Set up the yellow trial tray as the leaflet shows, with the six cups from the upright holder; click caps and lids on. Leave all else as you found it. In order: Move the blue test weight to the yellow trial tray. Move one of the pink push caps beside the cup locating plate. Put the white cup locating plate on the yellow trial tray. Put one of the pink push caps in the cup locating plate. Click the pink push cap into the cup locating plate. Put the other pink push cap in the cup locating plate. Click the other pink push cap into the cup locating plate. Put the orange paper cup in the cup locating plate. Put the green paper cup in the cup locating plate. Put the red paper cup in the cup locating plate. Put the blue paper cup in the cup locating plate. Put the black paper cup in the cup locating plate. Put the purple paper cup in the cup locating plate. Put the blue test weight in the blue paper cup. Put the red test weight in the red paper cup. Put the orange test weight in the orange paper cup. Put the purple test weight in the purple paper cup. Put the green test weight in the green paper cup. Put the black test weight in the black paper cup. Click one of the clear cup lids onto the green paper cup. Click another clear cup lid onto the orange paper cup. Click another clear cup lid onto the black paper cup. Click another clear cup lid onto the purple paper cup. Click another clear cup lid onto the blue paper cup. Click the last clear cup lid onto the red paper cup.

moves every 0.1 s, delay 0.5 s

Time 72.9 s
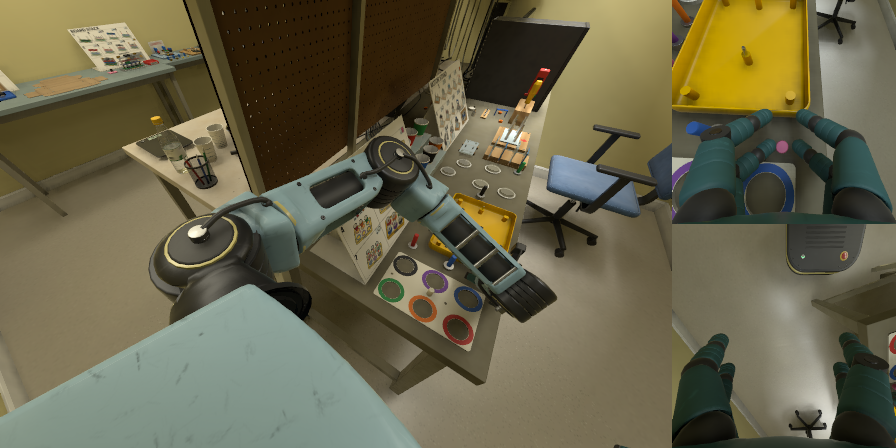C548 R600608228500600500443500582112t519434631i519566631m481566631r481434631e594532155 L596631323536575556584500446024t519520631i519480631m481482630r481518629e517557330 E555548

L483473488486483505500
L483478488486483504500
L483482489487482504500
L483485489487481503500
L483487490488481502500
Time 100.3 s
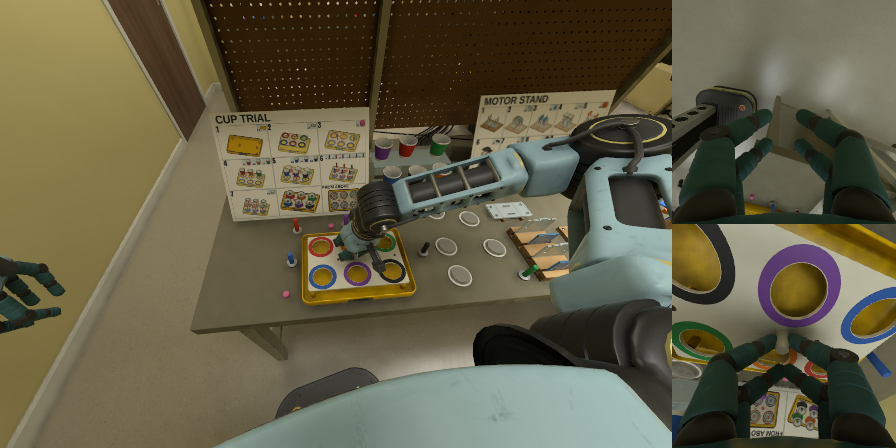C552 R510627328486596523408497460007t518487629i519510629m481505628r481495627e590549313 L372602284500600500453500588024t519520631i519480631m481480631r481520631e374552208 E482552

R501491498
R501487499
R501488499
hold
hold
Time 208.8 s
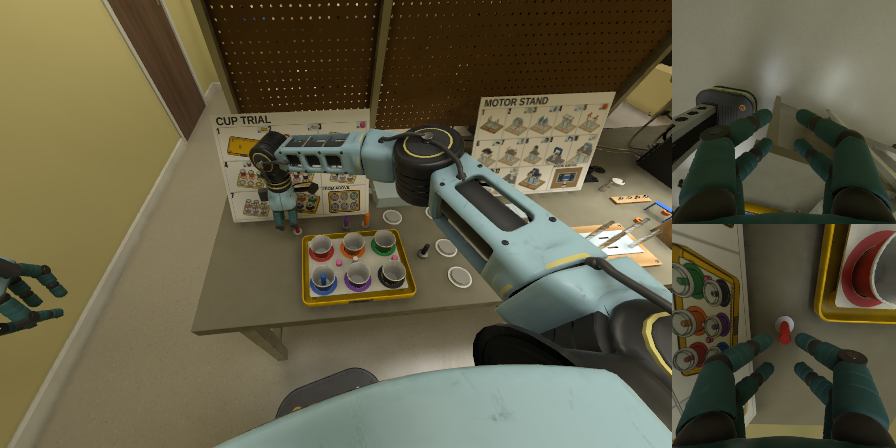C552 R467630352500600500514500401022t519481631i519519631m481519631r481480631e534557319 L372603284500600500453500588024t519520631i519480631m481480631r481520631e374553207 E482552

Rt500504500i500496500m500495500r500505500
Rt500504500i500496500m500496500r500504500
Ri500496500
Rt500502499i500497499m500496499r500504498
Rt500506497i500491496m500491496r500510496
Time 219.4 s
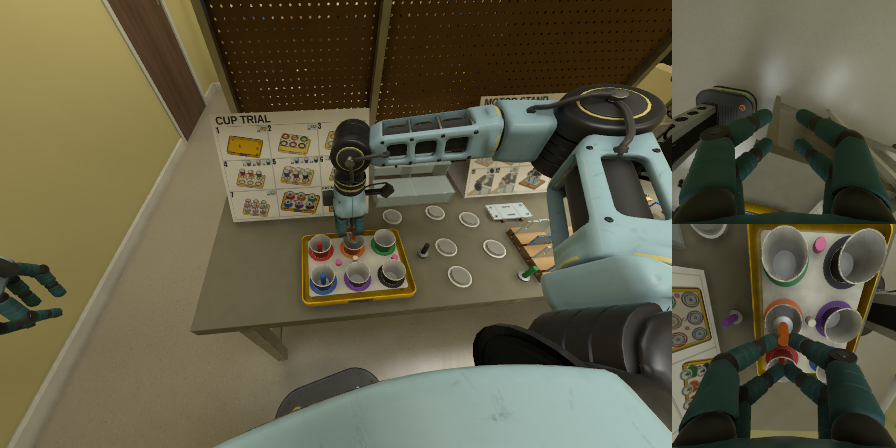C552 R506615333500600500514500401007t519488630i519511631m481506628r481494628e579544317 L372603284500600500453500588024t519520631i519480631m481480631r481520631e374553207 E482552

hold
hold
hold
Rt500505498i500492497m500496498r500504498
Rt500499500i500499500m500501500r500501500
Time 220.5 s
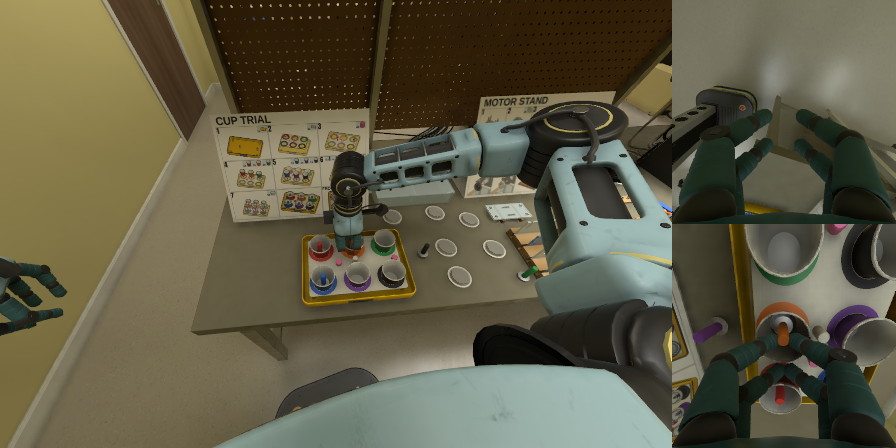C552 R506627333500600500514500401008t519487630i519511631m481508629r481493629e577548318 L372603284500600500453500588024t519520631i519480631m481480631r481520631e374553207 E482552

R501486501i500504501
R501479502i500504501
R499479512t500501500i500502500m500504501r500496501
R497485526t500501500m500505502r500494502
R494494540t500500501m500506502r500494502
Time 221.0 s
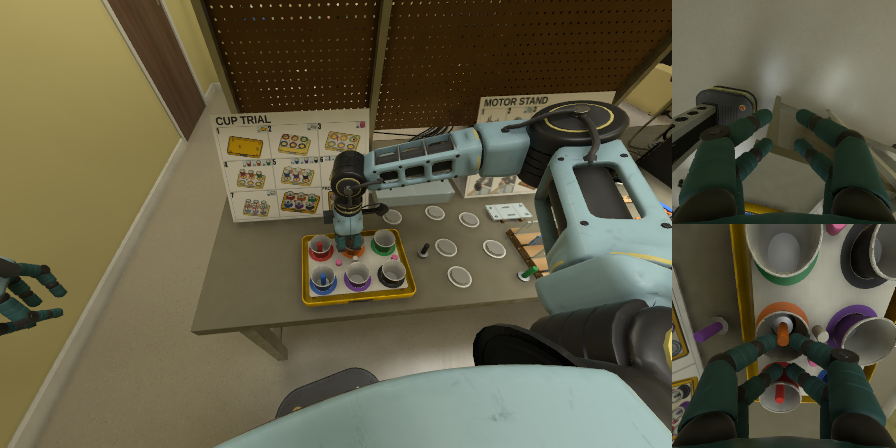C552 R506627333500600500514500401010t519486630i519512630m481509629r481491629e577548318 L372603284500600500453500588024t519520631i519480631m481480631r481520631e374553207 E482552

R494501548
R494504546t500499500m500503501r500497501
R496504537
R498503524
hold
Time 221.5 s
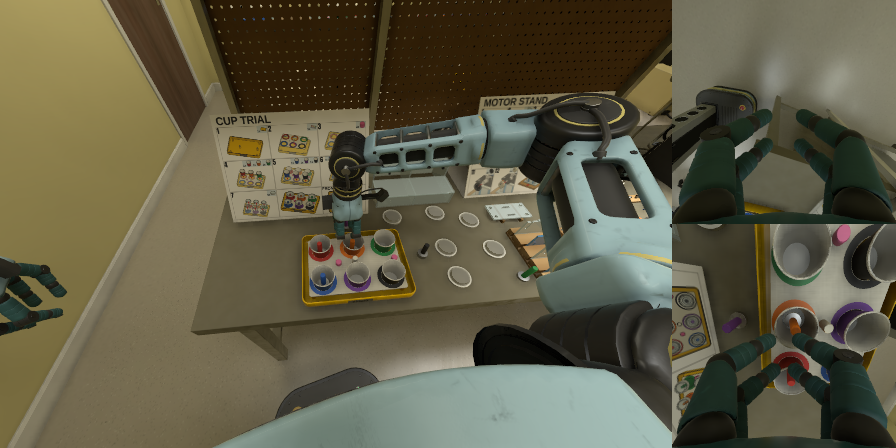C552 R505620339500600500514500401016t519484631i519516631m481513630r481487630e577545318 L372603284500600500453500588024t519520631i519480631m481480631r481520631e374553207 E482552

hold
hold
hold
hold
hold
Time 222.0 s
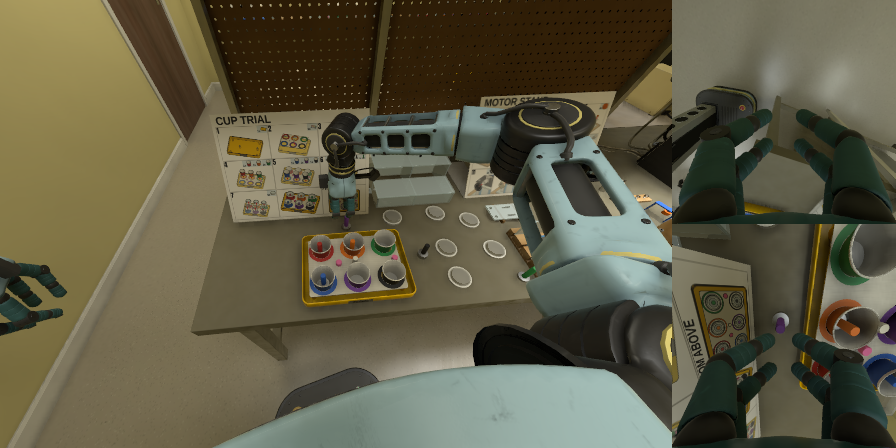C552 R503621355500600499514499401017t519483631i519516631m481516631r481484631e569548320 L372603284500600500453500588024t519520631i519480631m481480631r481520631e374553207 E482552

R501499500
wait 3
R500509499t500497500i500503500m500504500r500497500
R500518500
R501524500m500503500
R502522500
R501515499
hold
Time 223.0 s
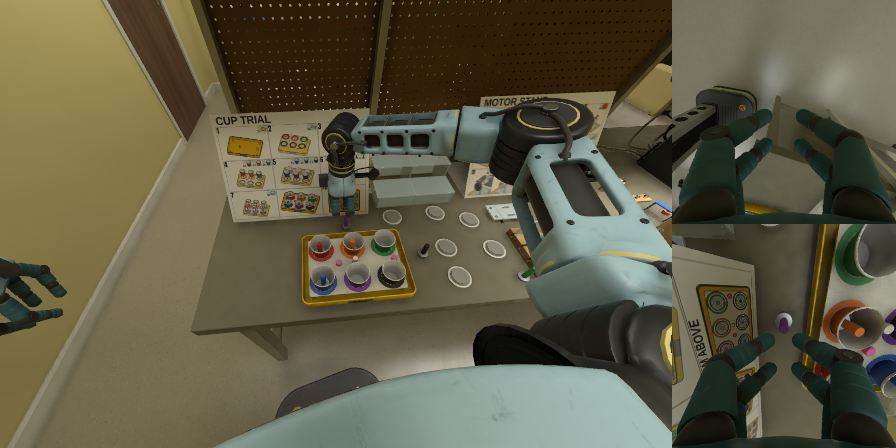C552 R503621356500600500514500401017t519483631i519516631m481516631r481484631e569548321 L372603284500600500453500588024t519520631i519480631m481480631r481520631e374553207 E482552

hold
hold
Rt500504500i500495500m500495500r500505500
hold
Rt500504500i500495500m500495500r500505500
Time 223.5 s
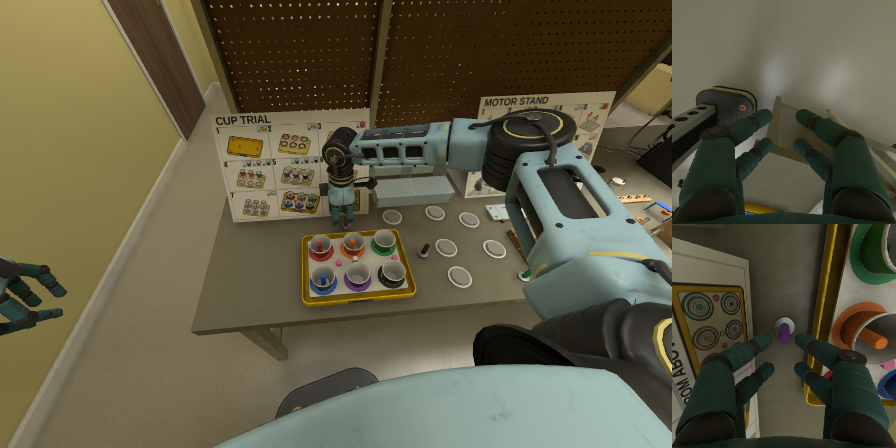C552 R503629356500600499514499401022t519480631i519519631m481520631r481481631e567552321 L372603284500600500453500588024t519520631i519480631m481480631r481520631e374553207 E482552

Rt500504500i500495500m500495500r500505500
Rt500504500m500496500
Rt500501500i500498499m500497499r500502499
Rt500504498i500492497m500492497r500507497
Rt500508496i500486493m500487494r500513494
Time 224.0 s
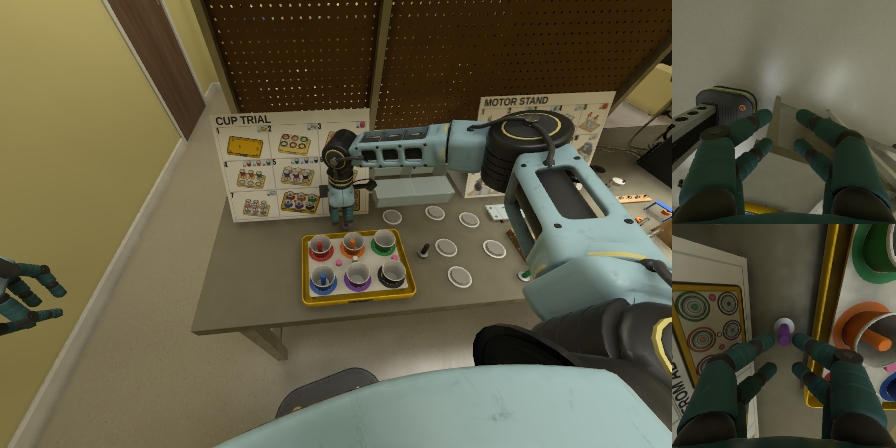C552 R503630356500600500514500401014t519484631i519515631m481515631r481485631e567552321 L372603284500600500453500588024t519520631i519480631m481480631r481520631e374553207 E482552

R501497499t500509496i500484493m500487494r500514494
R501485499t500509496m500490495
R502471496e503484499
R503457487
R505451474t500509497
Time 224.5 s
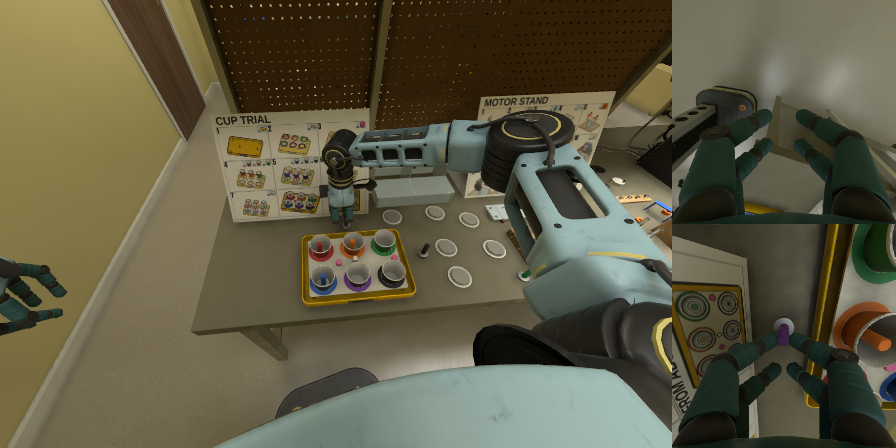C552 R503630356500600500514500401009t519487630i519512631m481509630r481491629e567552321 L372603284500600500453500588024t519520631i519480631m481480631r481520631e374553207 E482552

R506456458
R508467446
R510480438
R510490435
R510496433
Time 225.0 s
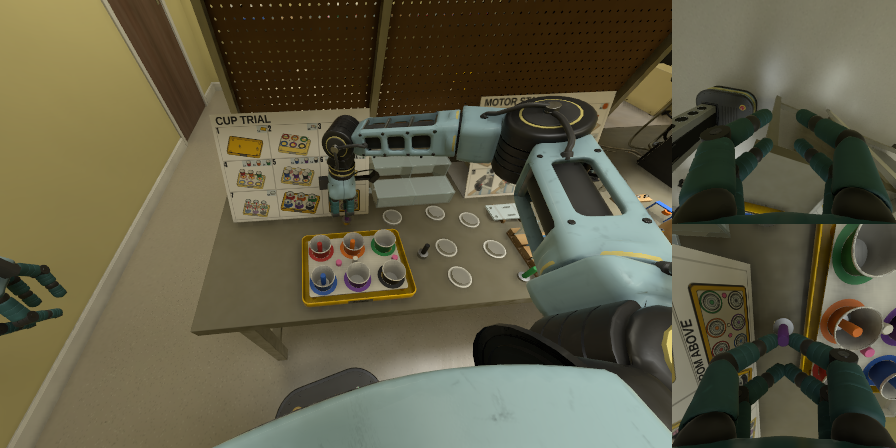C552 R503619353500600500514500401007t519488630i519511630m481506628r481494628e569547320 L372603284500600500453500588024t519520631i519480631m481480631r481520631e374553207 E482552

R509500435e512495494
R508505446
R506510461
R504509478
hold
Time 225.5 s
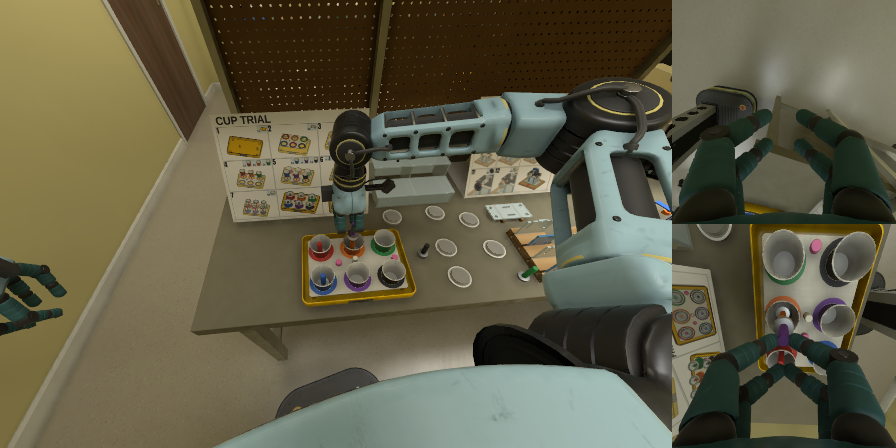C552 R506608329499600501514501401007t519488630i519511630m481506628r481494628e580541316 L372603284500600500453500588024t519520631i519480631m481480631r481520631e374553207 E482552

hold
hold
hold
hold
hold
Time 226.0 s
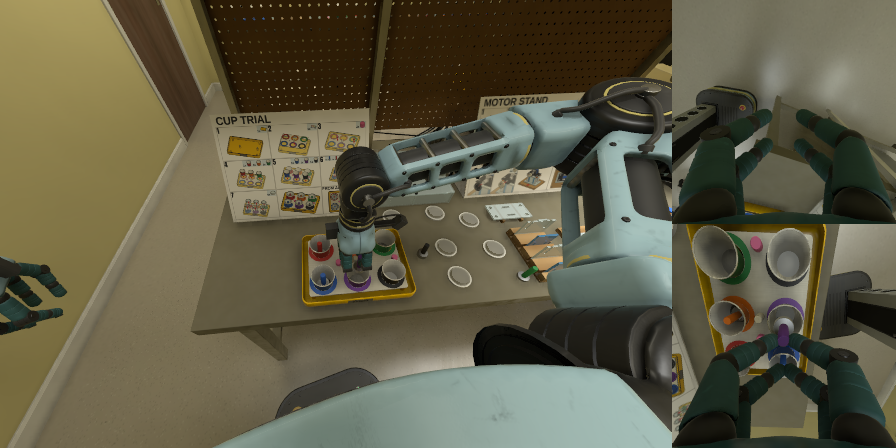C552 R508611311500600501514501401007t519488630i519511630m481506628r481494628e583540315 L372603284500600500453500588024t519520631i519480631m481480631r481520631e374553207 E482552

R502510499
R502521499
R502531499
R502534500
R501532499
R501527499
R501517498
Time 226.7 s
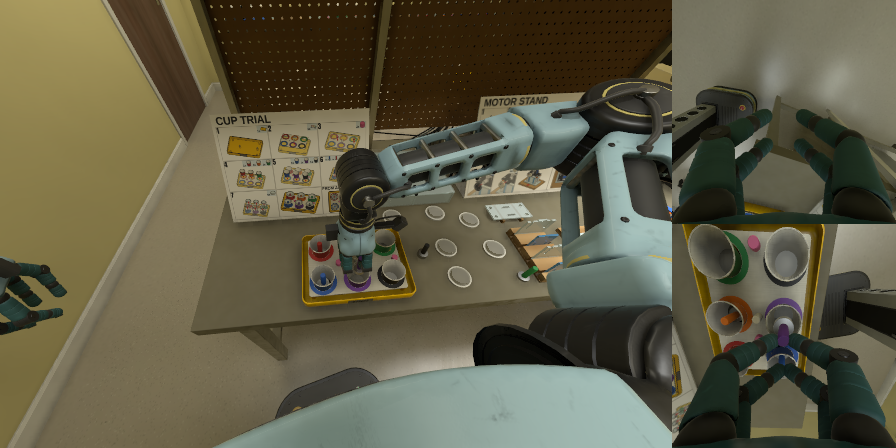C552 R508612311500600500514500401007t519488630i519511630m481506628r481494628e583541315 L372603284500600500453500588024t519520631i519480631m481480631r481520631e374553207 E482552

hold
hold
hold
hold
Rt500504498i500493497m500495498r500505498
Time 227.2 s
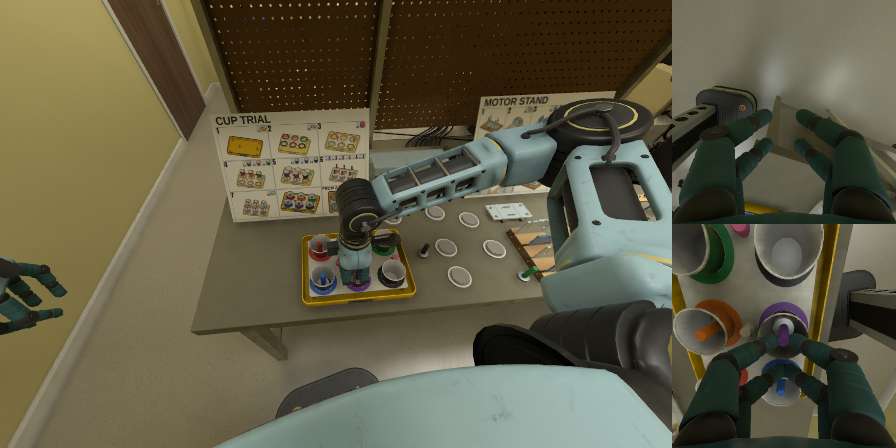C552 R508626311500600500514500401007t519488630i519511630m481506628r481494628e581547317 L372603284500600500453500588024t519520631i519480631m481480631r481520631e374553207 E482552

Rt500499500i500499500m500501500r500501500
R501499500t500498500i500502500m500502500r500498500
Rt500497500i500503500m500503500r500497500
R501500500
Rm500501500
R501497500i500503501
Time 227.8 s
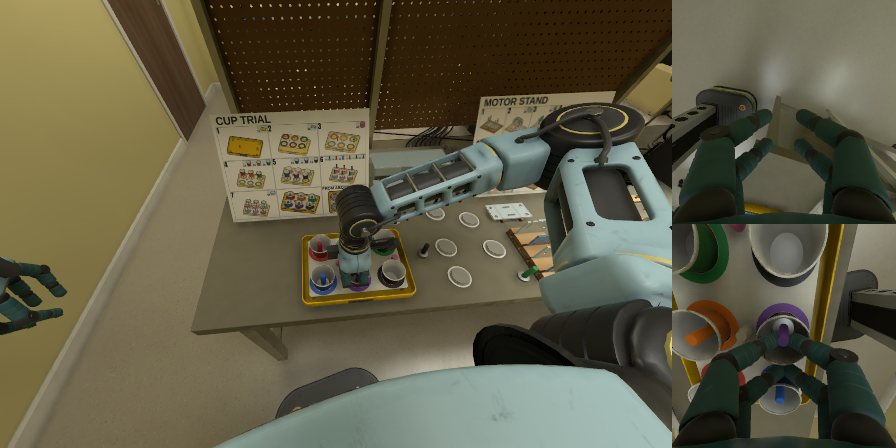C552 R509627311500600500514500401007t519488630i519511630m481506629r481494629e581548317 L372603284500600500453500588024t519520631i519480631m481480631r481520631e374553207 E482552

R501491499t500498501
R504484500t500498501i500504501
R510477501i500502500m500502500r500498500e512488493
R523478505m500505501r500495501
R539484510m500505502r500494502
R553493514i500501501m500505502r500495502
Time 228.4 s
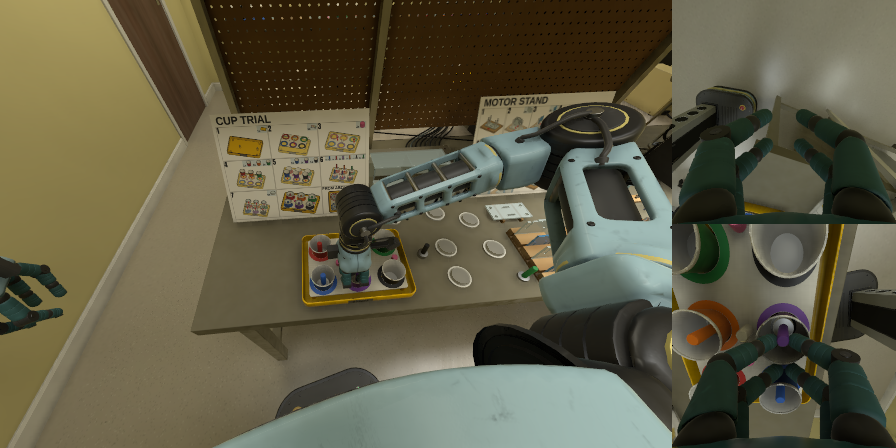C552 R509627311500600500514500401010t519486630i519512630m481509629r481491629e581548317 L372603284500600500453500588024t519520631i519480631m481480631r481520631e374553207 E482552

R561499516
R563501516r500498501
R564502515
R564502514m500501500
R565502512r500499500
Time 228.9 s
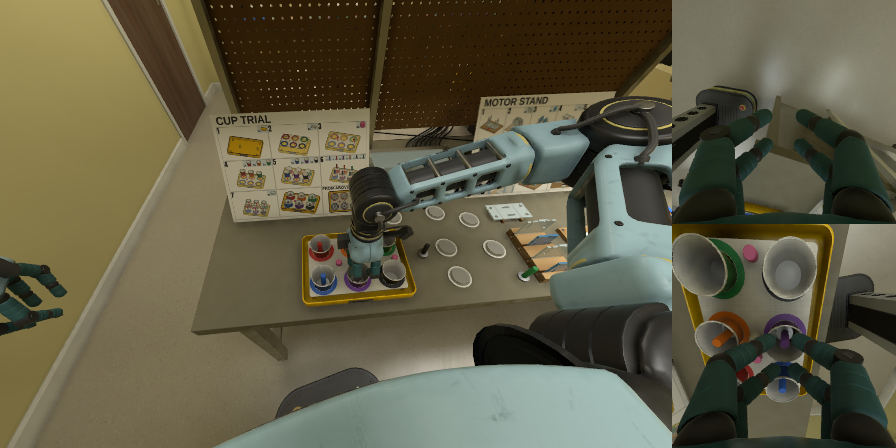C552 R518619313499600500514500401015t519484631i519516630m481513630r481487630e595545309 L372603284500600500453500588024t519520631i519480631m481480631r481520631e374553207 E482552

R565502509
R565502506
R566503502e516519444
R566502499e511520445
R565502496
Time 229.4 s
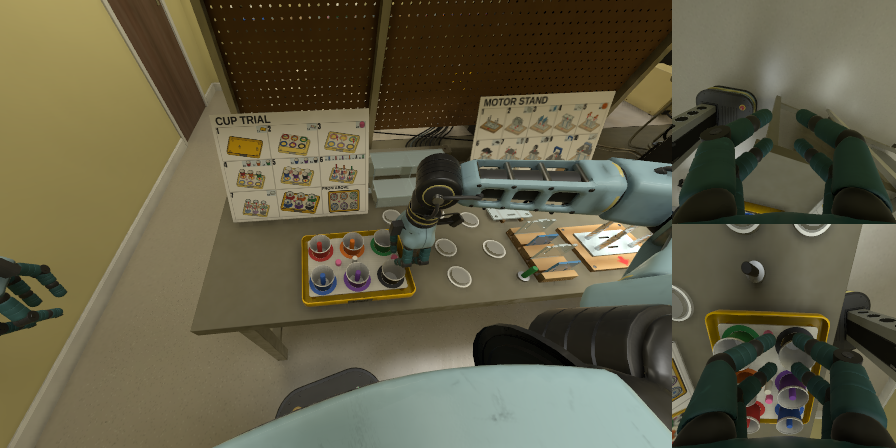C552 R542619320499600500514500401016t519484631i519517631m481516631r481484631e612551290 L372603284500600500453500588024t519520631i519480631m481480631r481520631e374553207 E482552

R565502493
R565502491
R565502489e498509458
R565502488e496508464
R565502487e495507470
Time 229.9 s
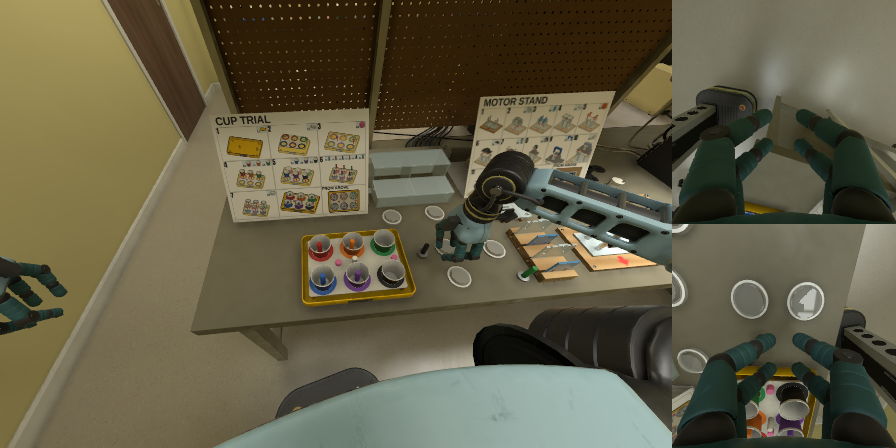C552 R570620323499600500514500401016t519484631i519517631m481516631r481484631e622560265 L372603284500600500453500588024t519520631i519480631m481480631r481520631e374553207 E482552

R558502488e496502477
R547502490e497501484
R532500494
R517500496
hold
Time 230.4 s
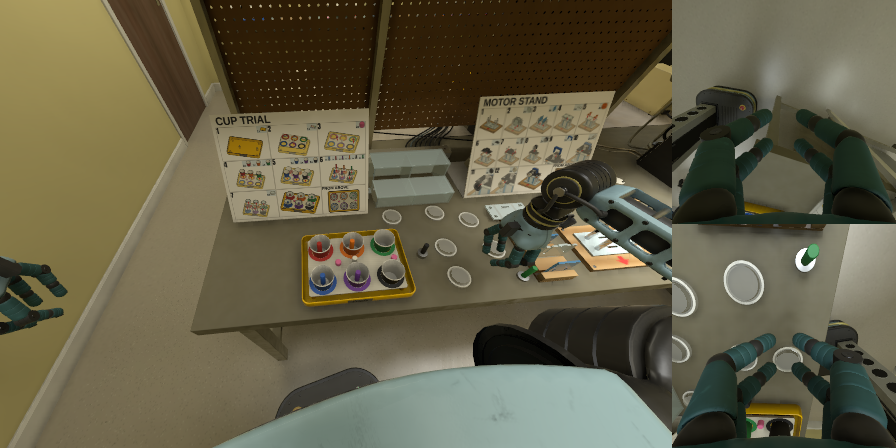C552 R598621319499600500514500401016t519484631i519517631m481516631r481484631e621564246 L372603284500600500453500588024t519520631i519480631m481480631r481520631e374553208 E482552

hold
hold
hold
hold
hold
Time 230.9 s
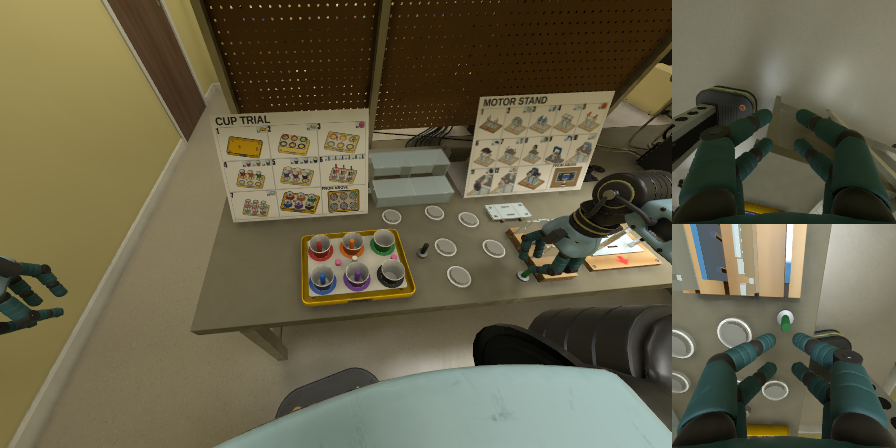C552 R617621315499600500514500401016t519484631i519517631m481516631r481484631e620565239 L372603284500600500453500588024t519520631i519480631m481480631r481520631e374553208 E482552

R500509499t500496501i500503500m500503500r500497500
R500518498501501500500
R500523498t500497500
R501521499e499504500
R501514499
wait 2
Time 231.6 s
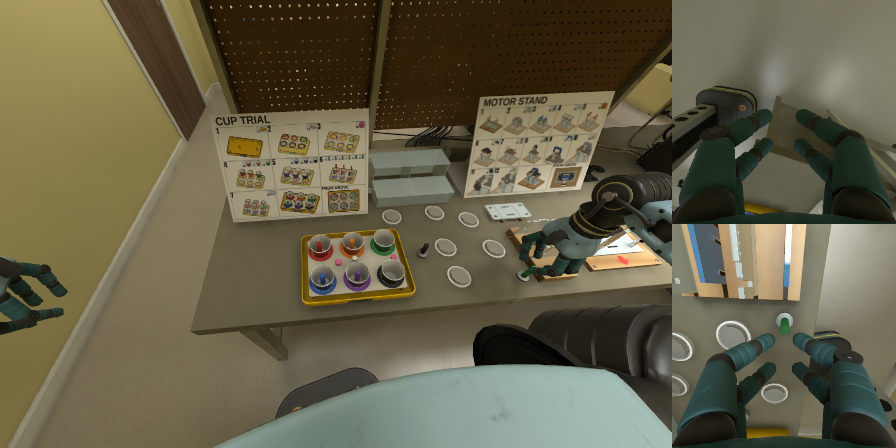C552 R617623315500600500514500401019t519482631i519518631m481517631r481482631e620565239 L372603284500600500453500588024t519520631i519480631m481480631r481520631e374553208 E482552

hold
Rt500504500i500494500m500495500r500505500
hold
Rt500504500i500494500r500505500
Rt500504500i500495500m500495500r500505500
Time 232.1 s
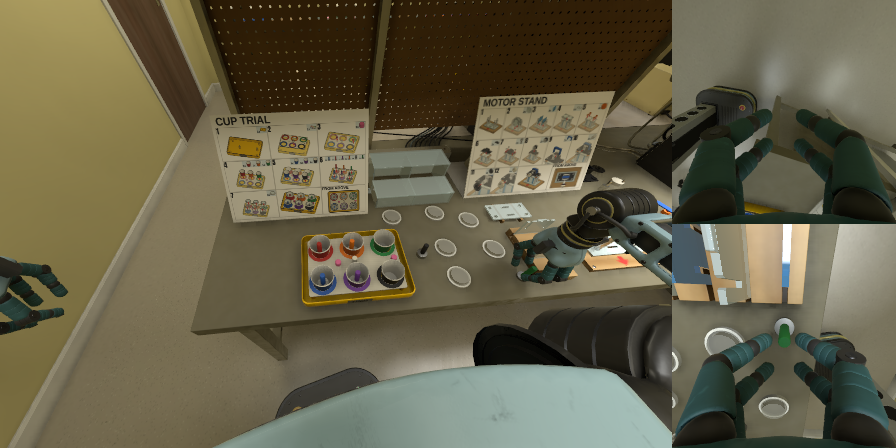C552 R617630315500600501513501401023t519480631i519520631m481519631r481481631e620566239 L372603284500600500453500588024t519520631i519480631m481480631r481520631e374553208 E482552

Rt500504500
Rt500501500i500496499m500498499r500503499
Rt500504498i500490496m500493497r500507497
Rt500508496i500485492m500488494r500513494
R499498499t500510496i500484492m500487494r500513494
R498490500t500510496i500484493r500510495
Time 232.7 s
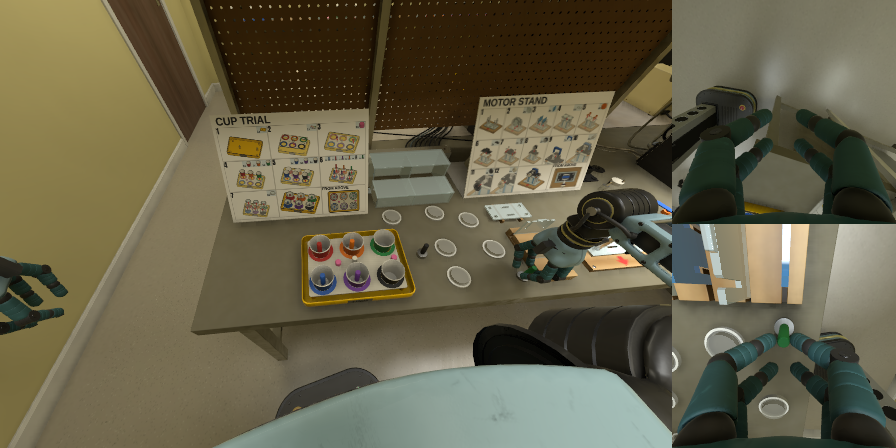C552 R617630315500600501513501401012t519485631i519513632m481514631r481486631e620566239 L372603284500600500453500588024t519520631i519480631m481480631r481520631e374553208 E482552

R494481501m500491496
R479477504
R462478507i500485493e503498512
R448482511e504499521
R442485512e504499529
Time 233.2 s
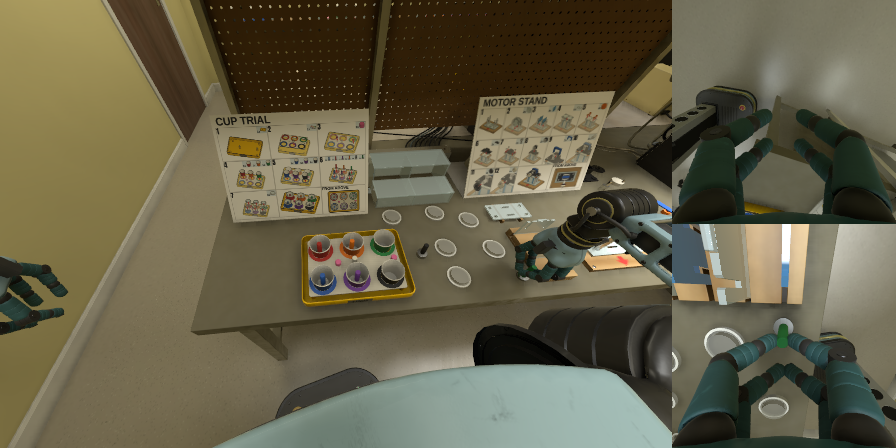C552 R617630315500600501513501401007t519487630i519510630m481506628r481494628e620566239 L372603284500600500453500588024t519520631i519480631m481480631r481520631e374553208 E482552

R440488513e504495536
R439489513e504492539
R439489513e501490546
R439489512
R439489513
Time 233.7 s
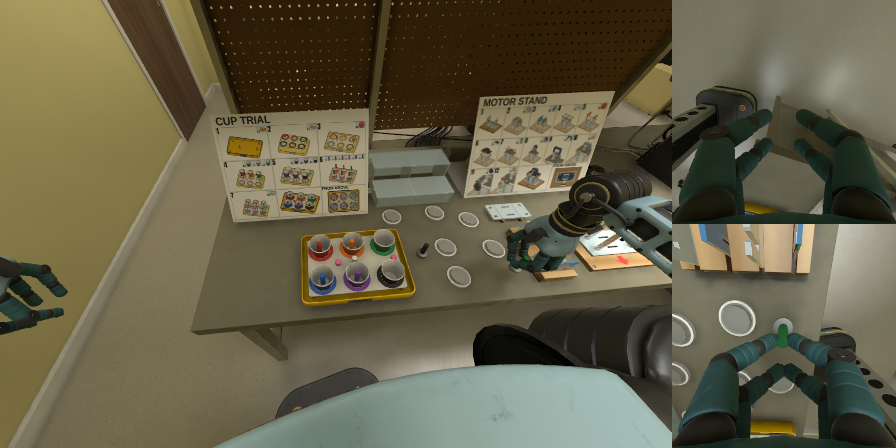C552 R606621318500600501513501401007t519487630i519510631m481506628r481494628e621565242 L372603284500600500453500588024t519520631i519480631m481480631r481520631e374553208 E482552

R438489512
R438489513
R439489513
R439489513
R439489512
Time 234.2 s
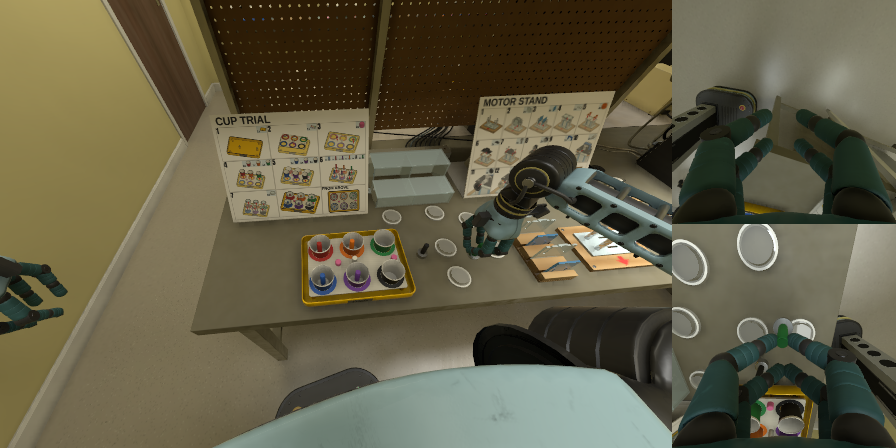C552 R579616324501600501513500401007t519487630i519510631m481506628r481494628e622561260 L372603284500600500453500588024t519520631i519480631m481480631r481520631e374553208 E482552

R439490513e460475553
R441492512
R452499510
R466505507
R482506503
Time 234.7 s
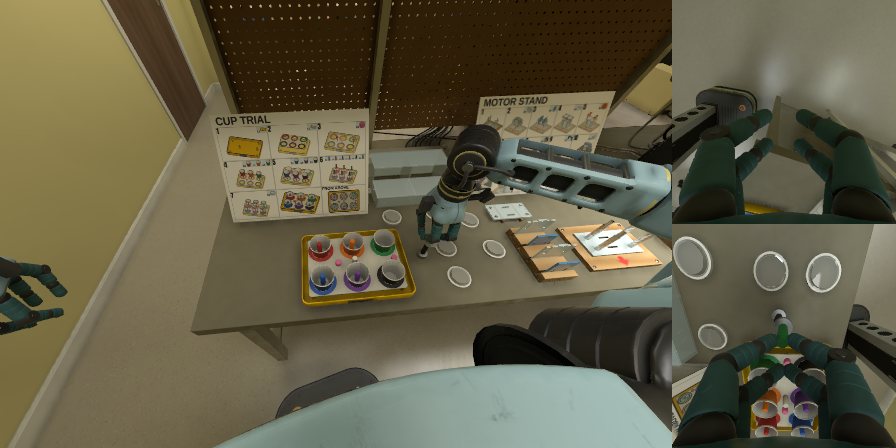C552 R552612330501600500513500401007t519487630i519510631m481506628r481494628e615552286 L372603284500600500453500588024t519520631i519480631m481480631r481520631e374553207 E482552

R493503501
hold
hold
hold
hold
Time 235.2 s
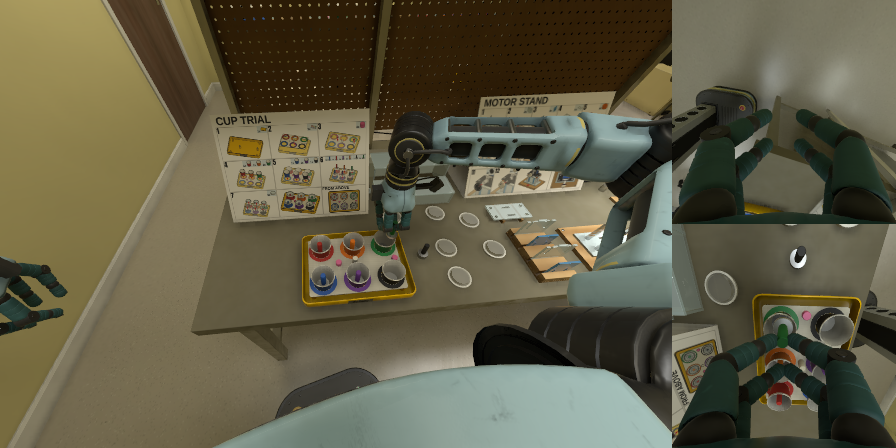C552 R530610335501600500513500401007t519487630i519510631m481506628r481494628e599543305 L372603284500600500453500588024t519520631i519480631m481480631r481520631e374553207 E482552

hold
R501509499
R501520499
R501530498
R502534499
R502532499
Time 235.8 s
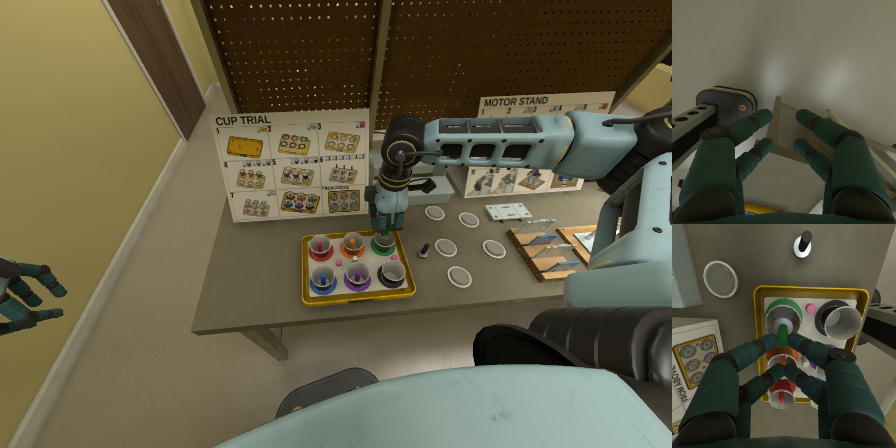C552 R527611335500600501513501401007t519487630i519510631m481506628r481494628e598543306 L372603284500600500453500588024t519520631i519480631m481480631r481520631e374553207 E482552

R501527499
R501517498
hold
hold
hold
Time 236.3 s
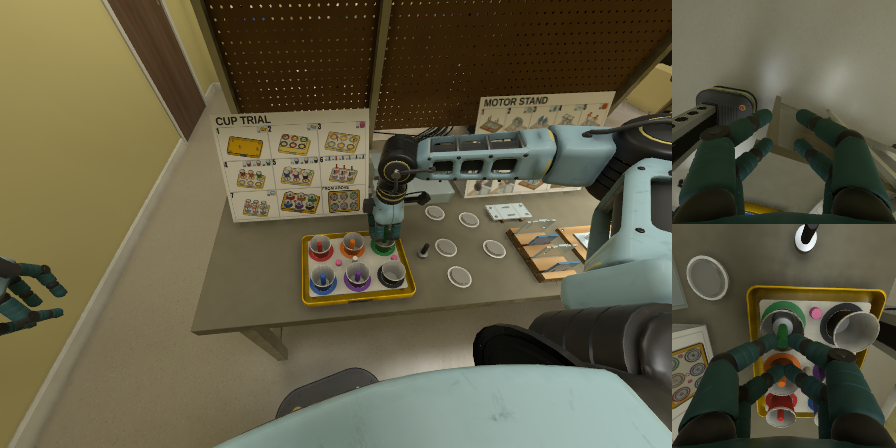C552 R528622335500600500513500401007t519487630i519510631m481506628r481494628e597546307 L372603284500600500453500588024t519520631i519480631m481480631r481520631e374553207 E482552

hold
Rt500505498i500492497m500496498r500505498
Rt500499500i500499500m500501500r500501500
R500499500t500498500i500502500m500502500r500498500
Rt500497500i500503500m500502500r500497500
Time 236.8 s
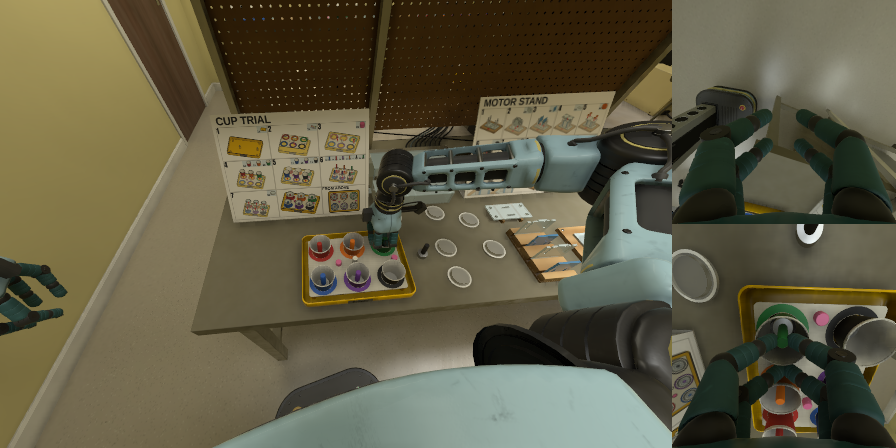C552 R528627335500600501513501401007t519487630i519510631m481506628r481494628e596549308 L372603284500600500453500588024t519520631i519480631m481480631r481520631e374553207 E482552

Rt500498500
Rr500499500
R501497499
R501491499t500498501
R505483499500500499500t500498501i500503501
R511476498500500496500i500504500m500502500r500497500
R523478497501500491500t500501500i500503500m500505501r500495501e508490493
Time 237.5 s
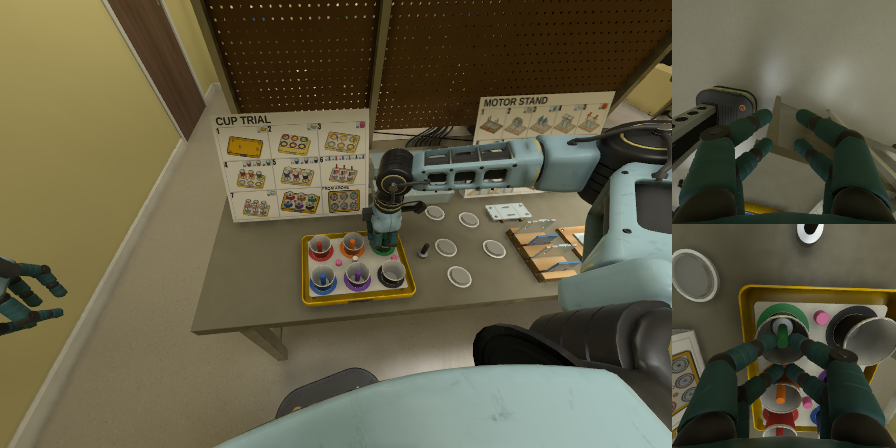C552 R527627335500600501513501401010t519485630i519511630m481509628r481492629e596549308 L372603284500600500453500588024t519520631i519480631m481480631r481520631e374553207 E482552

R537486495502499485500t500501500m500506502r500494502e508491492
R548495495502500480500t500500501m500505502r500495502
R553502494503500477500m500504502
R549507495502500479500t500499500r500497501
R539512495502500483500
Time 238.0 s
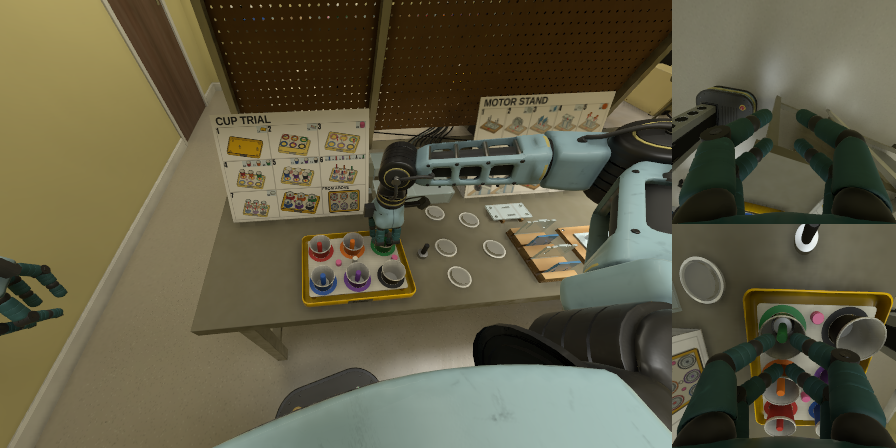C552 R529622335501600501513501401014t519483631i519514631m481509628r481491629e597547307 L372603284500600500453500588024t519520631i519480631m481480631r481520631e374553207 E482552

R526512497501500489500
R513508498
hold
R502501499
R501500499
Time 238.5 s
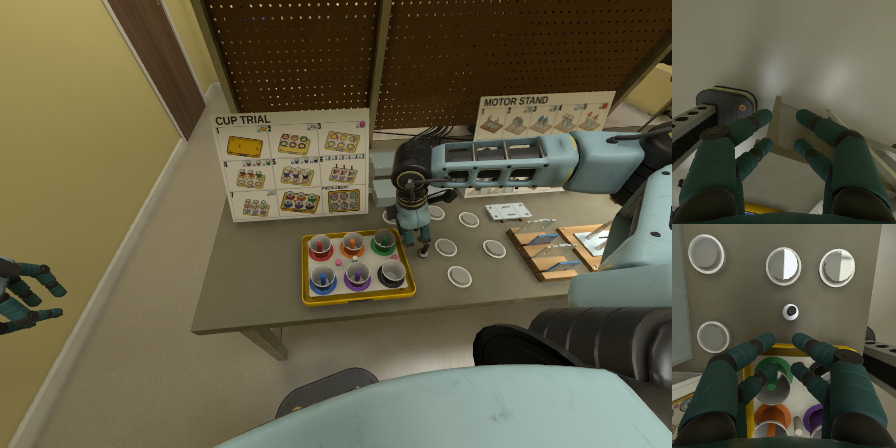C552 R548620333528596504514500401016t519484631i519516631m481516631r481485631e602546303 L372603284500600500453500588024t519520631i519480631m481480631r481520631e374553207 E482552

hold
hold
hold
R500509498t500497500i500503500m500503500r500497500
R500518496500500499500
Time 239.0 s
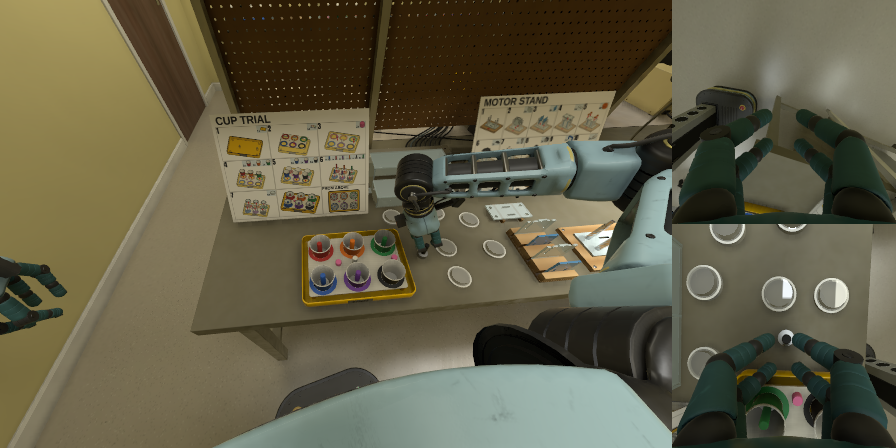C552 R555623332537593505514500401017t519483631i519516631m481516631r481484631e602547302 L372603284500600500453500588024t519520631i519480631m481480631r481520631e374553207 E482552

R500524496i500503500m500503500
R500522497e496510505
R501515499
hold
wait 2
Rt500505500i500495500m500495500r500505500
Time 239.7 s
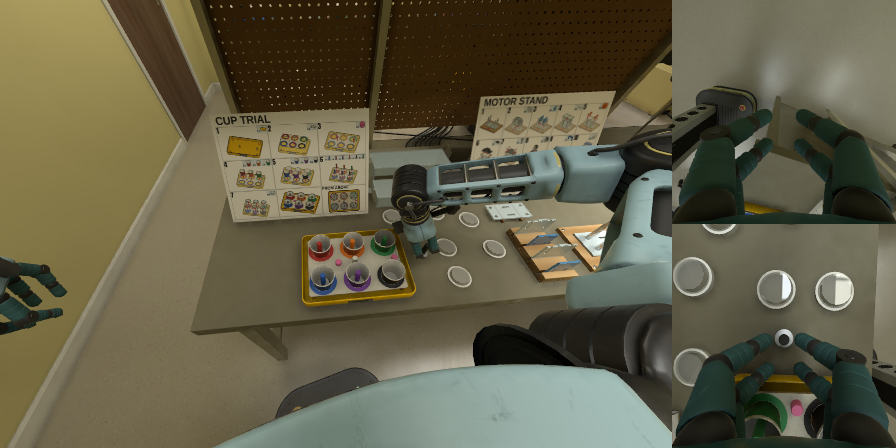C552 R555629332538592505514499401022t519480631i519519631m481519631r481481631e601548304 L372603284500600500453500588024t519520631i519480631m481480631r481520631e374553207 E482552

hold
Rt500505500m500495500r500505500
Rt500505500i500495500m500495500r500505500
Rt500501499i500498499m500497499r500502499
Rt500505498i500492497m500492497r500508497
Rt500508497i500487495m500487495r500513495
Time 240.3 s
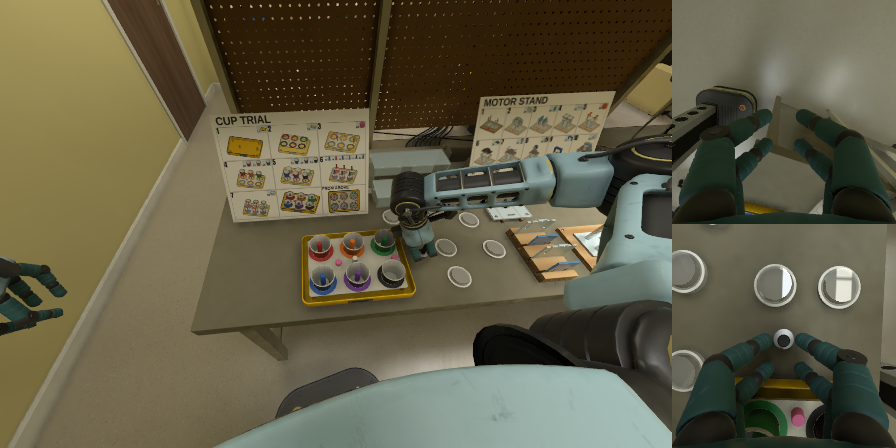C552 R555632332538593505514500401021t519481631i519519631m481519631r481481631e600551305 L372603284500600500453500588024t519520631i519480631m481480631r481520631e374553207 E482552

Rt500510496i500485494m500486494r500514494
R500497499
R500487499t500510496i500485494r500509496
R498474497
R490462491
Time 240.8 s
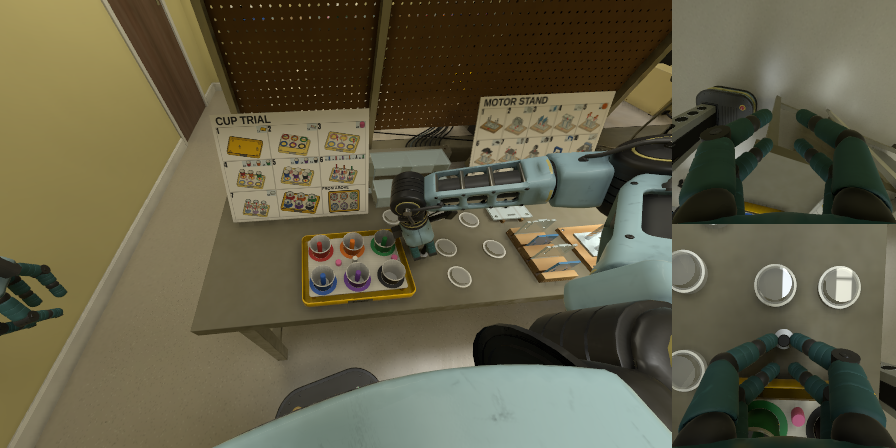C552 R555632332538593505514500401010t519487630i519513630m481511630r481488630e600551304 L372603284500600500453500588024t519520631i519480631m481480631r481520631e374553207 E482552

R480456484
R469461476
R460470470
R454480466e462485526
R454487465
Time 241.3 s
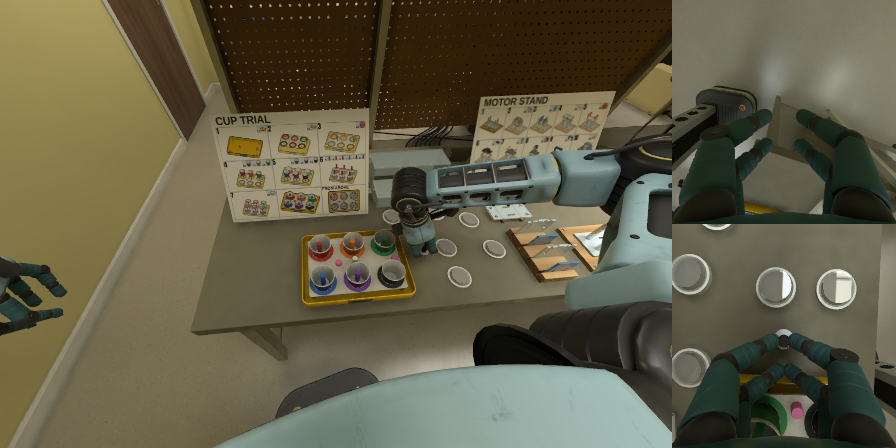C552 R555628331537593505514500401007t519488630i519512630m481506628r481494628e601550304 L372603284500600500453500588024t519520631i519480631m481480631r481520631e374553207 E482552

R462496470500500500500
R473504477
R486506487
R495504494
hold
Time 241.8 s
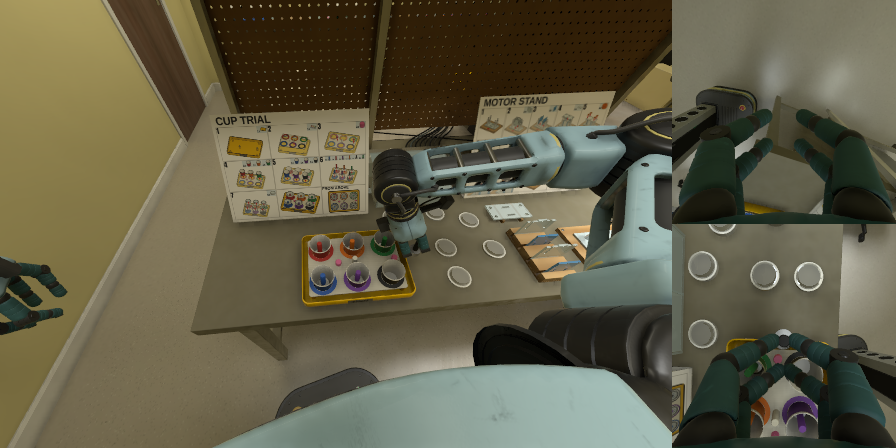C552 R541613322537593506514500401007t519488630i519512631m481506628r481494628e594544309 L372603284500600500453500588024t519520631i519480631m481480631r481520631e374553207 E482552

hold
hold
hold
hold
R501510499
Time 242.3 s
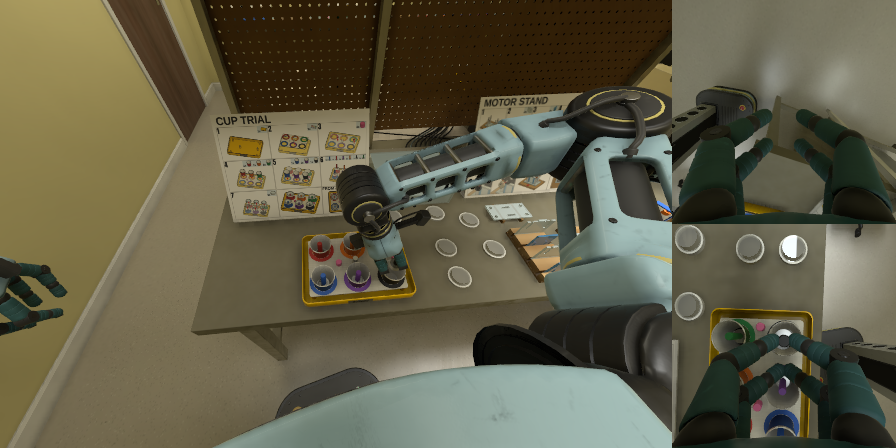C552 R530613313538592506514501401007t519488630i519512631m481506628r481494628e583543315 L372603284500600500453500588024t519520631i519480631m481480631r481520631e374553207 E482552

R501520498
R501530498
R501534499
R501532499
R501527499
R501516499
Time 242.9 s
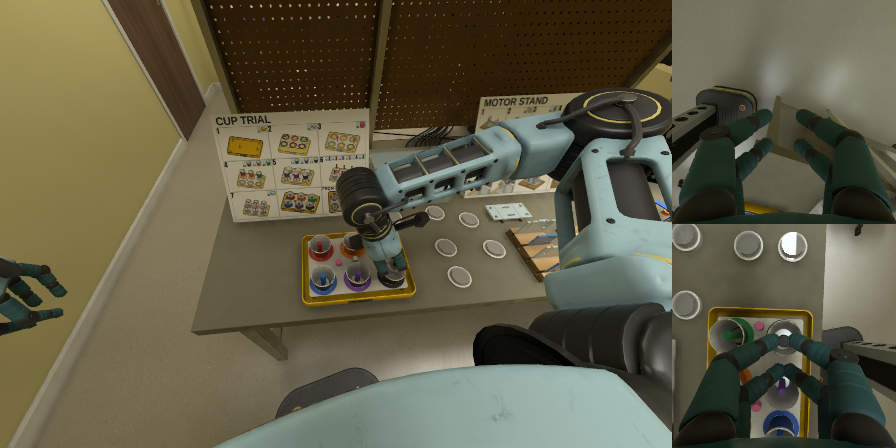C552 R529615313538593505514500401007t519488630i519512631m481506628r481494628e583543316 L372603284500600500453500588024t519520631i519480631m481480631r481520631e374553207 E482552

R501507499
Rt500508497i500485493
hold
hold
Rt500504498i500492497m500495498r500504498
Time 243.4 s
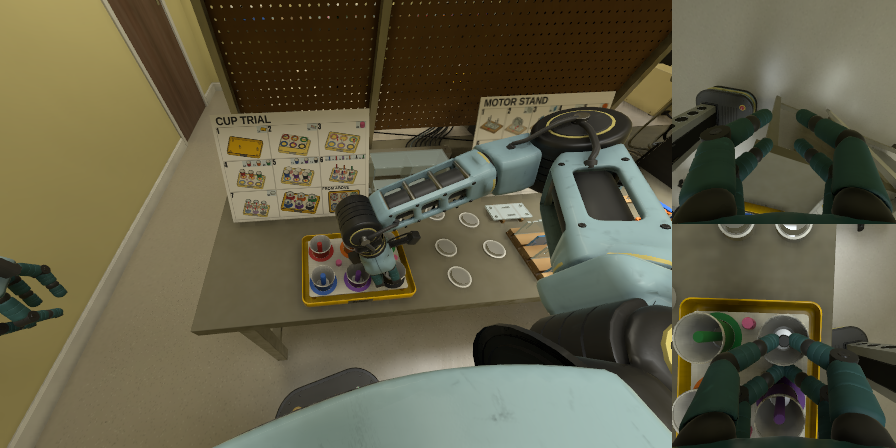C552 R530629312538592505514500401007t519489630i519512631m481506628r481494628e580550318 L372603284500600500453500588024t519520631i519480631m481480631r481520631e374553207 E482552

R501498500t500501500i500501500m500501500r500501500
R501493500t500498500i500502500m500502500r500498500
R501488500t500497500i500503500m500503500r500497500
R501485499e501489499
R501486499t500499500m500504501r500496501e502490499
R501491499t500499500i500502500m500505501r500494501
